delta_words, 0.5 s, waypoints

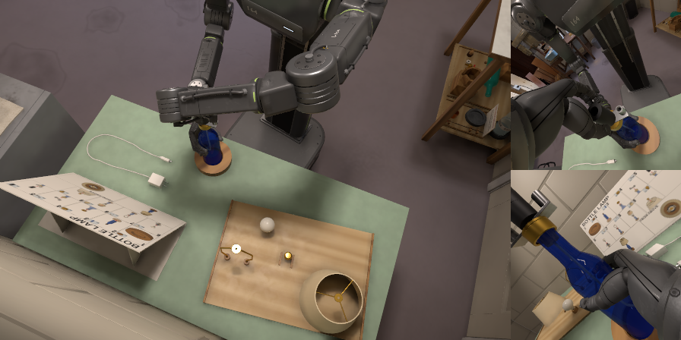R -112 993 502, 68 3 -74, -74 0 -68, 47, tips 12 7 105, 18 67 106, 3 67 106, -10 68 103, -23 77 91. L -123 831 514, 5 100 -2, -14 -1 -99, 41, tips 13 -12 105, 20 -67 106, 5 -66 105, -9 -34 53, -19 -33 47. Base. Camera 1126, 2 92 39, 100 -2 0

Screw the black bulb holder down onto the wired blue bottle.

R right 0 tipaway 0 close 15t498530496i500484498m500490498r501492499l500499500 L left 1 near 1 tipnear 11 ccw 62 tipright 2 open 1t499501500i500499500m500500500r500500503l500500501 B500500500
